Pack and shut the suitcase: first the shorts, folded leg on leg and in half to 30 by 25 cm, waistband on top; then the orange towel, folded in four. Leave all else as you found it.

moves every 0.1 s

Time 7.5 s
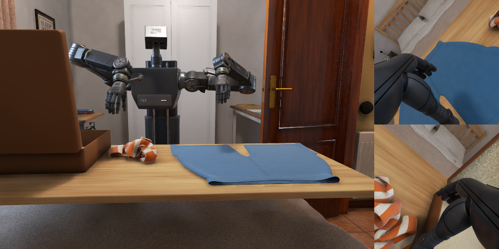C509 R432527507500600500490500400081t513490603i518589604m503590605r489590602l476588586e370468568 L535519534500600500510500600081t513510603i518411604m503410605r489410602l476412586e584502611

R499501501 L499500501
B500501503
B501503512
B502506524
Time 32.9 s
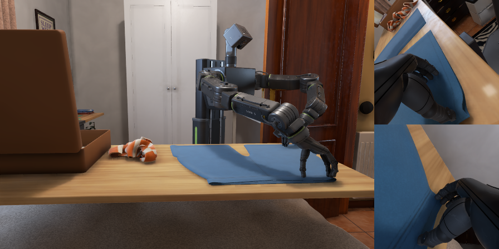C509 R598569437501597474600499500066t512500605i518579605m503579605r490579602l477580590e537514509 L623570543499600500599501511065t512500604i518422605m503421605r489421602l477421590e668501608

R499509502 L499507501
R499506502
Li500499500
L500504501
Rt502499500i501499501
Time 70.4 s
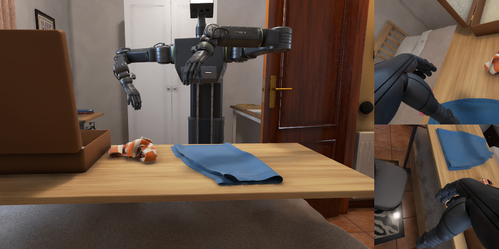C509 R429529591488597522574524437072t513497605i518582605m503582605r489582603l477581589e403459664 L506499487500600500560500580081t513510603i518411604m503411606r489410602l477412586e594458522

R521500466497504499500i500501500m500501500 L523508502500495500500
R523500464496504499500t500499500i500502500m500502500l500503499 L524509502500495500500
R525501462496504499500i500501500m500501500 L525510503500495500500
R526501460495505498500t500498500i500501500m500502500r500502500 L527510503500495500500
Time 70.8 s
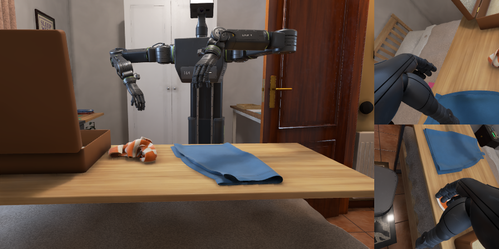C509 R435529580490597520572521434075t513496605i518583605m503583605r489583603l477583589e397461651 L513502487500600499556501583081t513510603i518411604m503411606r489410602l477412586e600459524

R527501458495506498500l500502499 L528511503500494500500
R529500456494506498500t500498500i500502500m500502500r500502500 L529512503500494500500
R530500455494506498500 L529514503500494500500
R531500454494506498500t500498499i500502500m500502500r500502499l500501499 L529515503501494500500
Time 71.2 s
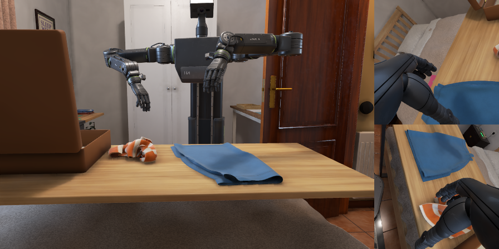C509 R446528563493599515567515427079t513493604i518586605m503585605r489585603l477585588e392464634 L523506488499600499550501587081t513510603i518411604m503411606r489410602l477412586e608462528

R533501453494506498500t500499500 L528516502501493500500e519500512
R534501452494507498500t500498499i500502500m500502500r500502500l500502499e502505439 L528517503501493500500
R535501452494507498500l500501500 L527517502500493500500
R535500452493507498500t500498500r500502500 L527518503500493500500
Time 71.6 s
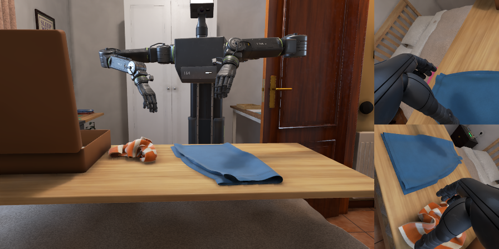C509 R457529546497600509561509422081t513492604i518587605m503587605r489588602l477586587e392466614 L533512488499600500542500591081t513510603i518411604m503411606r489410602l477412586e615463532

R535500452493507498500i500501500m500502500l500501499 L526519502500492499500
R536501452493507498500i500501500m500501500l500501499 L525520503500492499500
R537501452494508498500t500499500i500502500m500502500r501502500l500502499 L523522503500492499500
R538502452495508499500 L522522502500492500500
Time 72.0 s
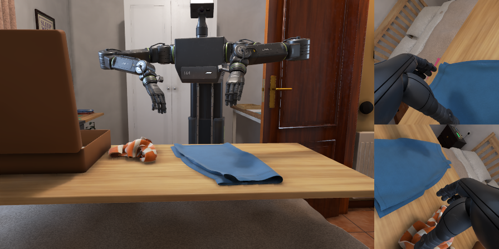C509 R469529529499600503555503416081t513490603i518588605m503589605r489590602l477586587e397470595 L541518489500600500534500594081t513510603i518411604m503411606r489410602l477412586e620465536

R540504452496509499500r500501500 L520523502500492500500
R542506451497509500500e537510445 L518523502500492500500
R544510451498509500500e542509446 L515524502500493500500
R545512451498509500500 L513524502500493500500
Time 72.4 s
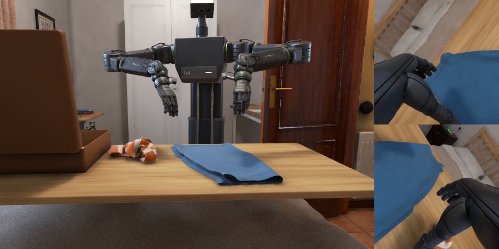C509 R484531512500600501546501411081t513490603i518589604m503590605r489590602l477588586e409474576 L547526489500600500525500597081t513510603i518411604m503411606r489410602l477412586e622468539

R545516453499509500500 L512525502500493500500
R543518455499509500500 L511526502499494500500
R539520459499510500500 L509528501499495500500
R535521464498510500500 L509530501499496500500
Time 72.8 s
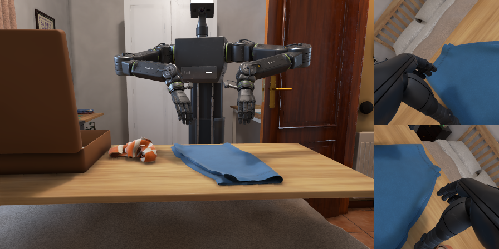C509 R497536498500600501538501407081t513490603i518589604m503590605r489590602l477588586e426479562 L550534489500600500519500598081t513510603i518411604m503411606r489410602l477412586e623471540

R528522470498509500500 L507531500500496500500
R522522476498508500500 L507531500499496500500
R516524481499506500500 L506530500499495500500e495507497
R512527485498505500500 L505530500499496500500
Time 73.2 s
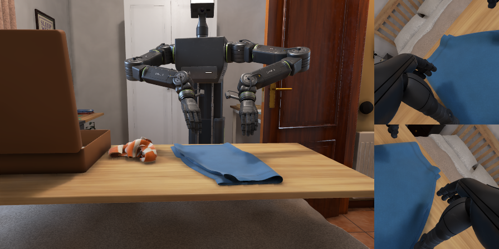C509 R506544488500600501528501404081t513490603i518589604m503590605r489590602l477588586e439485556 L553546488499600499513501599081t513510603i518411604m503411606r489410602l477412586e622475540

R509530488498504500500e524511495 L504529501499496500500
R506532490498503500500 L503528501499496500500
R504532492499503500500 L503526501499496500500
R502530495499503500500 L502525501500496500500
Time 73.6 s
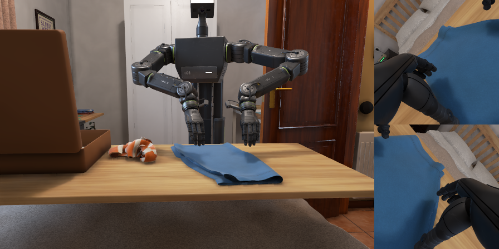C509 R509554484501600500525499403081t513490603i518589604m503590605r489590602l477588586e447489555 L555555488499600498509502600081t513510603i518411604m503411606r489410602l477412586e620479540

R501527498 L501522501
R499523500 L500520501
R499520501 L499518501
R499518501 L499517501
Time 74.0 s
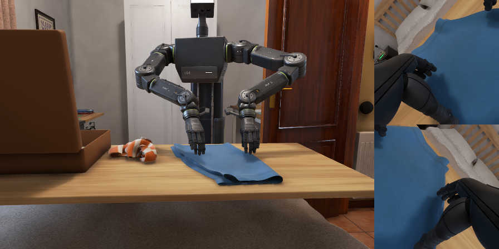C509 R509562484500600499523499403081t513490603i518589604m503590605r489590602l477588586e451494556 L555562488499600499507501600081t513510603i518411604m503411606r489410602l477412586e618482539

R499516501 L499515501
R499514501 L499513501
R499512501 L499512501
R500511501 L499511501
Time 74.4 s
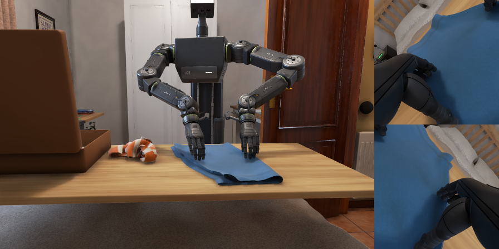C509 R509566484501600499523499403081t513490603i518589604m503590605r489590602l477588586e453497557 L555566488499600499507501600081t513510603i518411604m503411606r489410602l477412586e617485539

R500511501 L500511501
R499511501 L500511501
R499510502 L500510502
R499509501 L499509501
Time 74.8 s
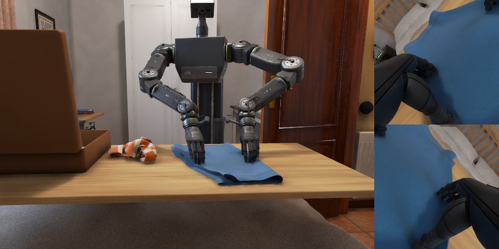C509 R509570484500600499523499403081t513490603i518589604m503590605r489590602l477588586e455498557 L555570488499600499507501600081t513510603i518411604m503411605r489410602l477412586e615487539

R500507501 L499507501
R500505501 L499505501
R499504501 Lm501500500
hold
L500504501
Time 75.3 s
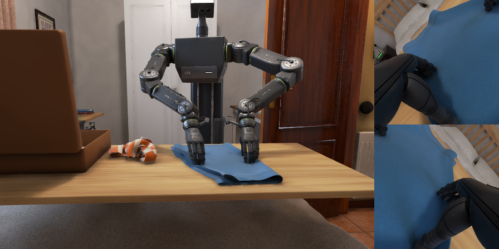C509 R509571484500600499523498403081t512489603i518589604m503590605r490590602l477588586e456499558 L555570488499600498507502600081t513510603i518411604m503410605r489410602l477412586e615488539

Rm501499500
Rt501500500r501500500
hold
Rt501503501i500494502m500498501r500495500l500497502 Lt500498501i500505502m501501501r500505500l500503502
Rt500511503i500489502m500494501r500489500l500492504 Lt500492502i500508502m501503500r500509500l500506503
Rt500513503i500489502 Lt500486503i499511502m501505500
Rt500509503i500493501 Lt500486503
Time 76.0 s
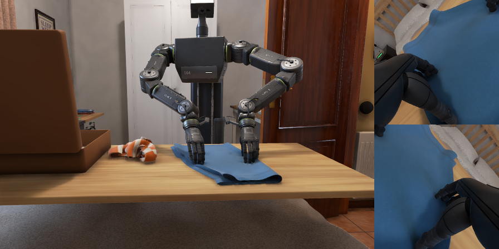C509 R509570484500600499523498403077t512494604i518581606m503587605r490580602l477581589e456499558 L555570488499600498507502600078t512506604i518418606m503413605r489418602l477418589e615488539

Rt501514503i500493501m500495501 Lt501478503i499512501m500507501r500503500l500502501
Rt501516503i499492501m500495501r499498500l500499501 Lt501477503i500513501m500507501
Rt501525502i499488500m500493500 Lt502466500i500518500m500510501r500502500
Rt502531500i499485500m500491500 Lt502468498i500516499m500510500r500503500l500502501
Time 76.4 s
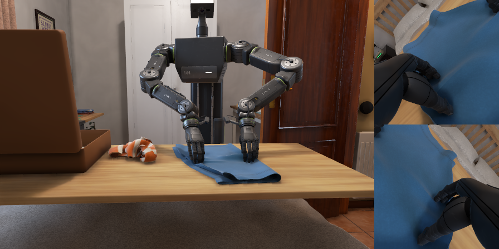C509 R509570484500600499523499403060t512504607i517572606m503581606r489578602l477579590e456499558 L555570488499600499507501600047t511487607i517433607m503421606r489421602l477420590e615487539

Rt502538497i500483499m500490500r500499500l500499500 Lt503467494i500515498m500510500r500504500l500503501
Rt503532493i500486498m500490499r500496500l500498501 Lt503478491i500512497m500511499r500507500l500507502
Rt503522492i500489497m500490499r500491500l500493501 Lt502490494i500506498m500507499r500505500l500505501
Rt502517490i500480495m500477497r500487500l500489501 Lt500511501i500496500m500501500r500501500l500501500
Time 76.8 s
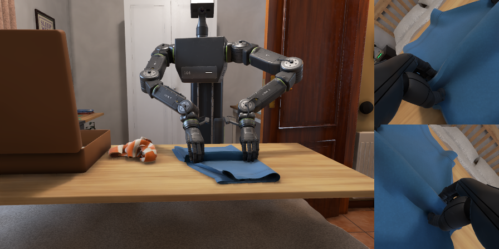C509 R509570483501600499523499403015t514536601i517558605m503570605r489572602l477572592e456499558 L555570487499600498507502600018t514466601i517442604m503430605r489427602l477426591e615488539

Rt500502498i500486498m500482499r500484500l500485500 Lt499528503i500484501m500494500r500496500l501498500
Rt499496501i500491499m500488499r500483500l500484500 Lt499532503i500481501m500493501r500495500l500495499
R499504502t499495501i500495499m500498500r500485500l500487500 Lt499530501i500481500m500493501
Rt499496501m500499500r500489500l500491500 Lt500525498i500486498m500496500
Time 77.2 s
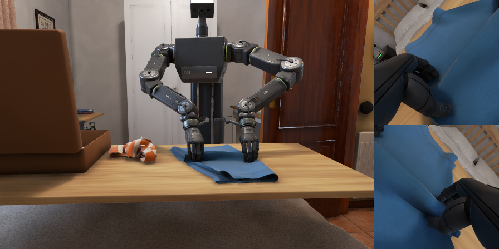C509 R509570484501600498523498403011t514531602i518552605m503555604r489553603l477554592e456499558 L555570488499600498507502600059t512494605i517422605m504423605r489422602l477421590e615488539

Rt499496501i500497500m500500501 Lt500520497i501491499m500496500
Rt499496501i500498500 Li500498500
Rt499495501i500501500m500503501r501500500l500501500 Lt500499501i500504501m500500501r500504500l500503501
Rt499487502i500510501m500510501r500510501l499511502 L500504501t500478502i500514501m500505500r500506500l500505501
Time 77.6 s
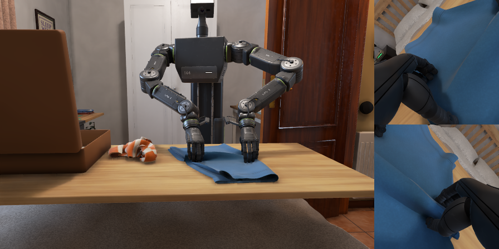C509 R510570484501600498523498403014t513527603i518552605m503555605r489551603l477551592e456499558 L555570488499600498507502600075t513508603i518418605m504423605r489423602l477422591e615488539

Rt499479502i500520501m500517501r500519500l499521500 Lt501461499i500521501m500510500
Rt500478501i500522500m500517500r500521499l500521499 Lt503452492i499524499m500513499
Rt500479500i500519499m500515500r501516499l501512498 Li499519498m500511499r500504500l500504500
Rt501483499i500513498m500511499r500509499l502505499 Lt502478491i500518495m500515498r500509500l500509500
